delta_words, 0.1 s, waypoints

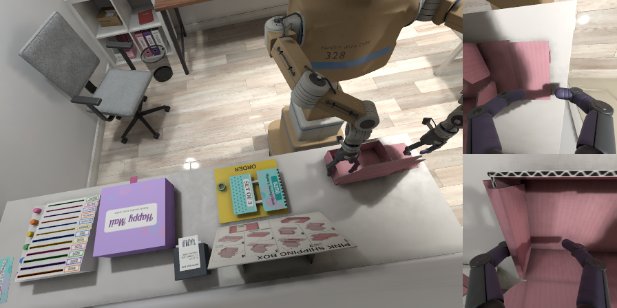R 352 936 354, -2 96 -28, 99 6 12, 75, tips 0 -46 146, 0 45 146. L 658 928 416, -13 99 -11, 98 14 12, 44, tips 0 31 130, 0 -30 131. Base. Camera 1767, -11 89 44, 99 12 0

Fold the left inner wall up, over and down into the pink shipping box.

R right 3 down 8 near 1 tipleft 1 close 1t500500500i500500500 L left 1 tipaway 1 ccw 1 open 1t500500500i500500500 B500500500
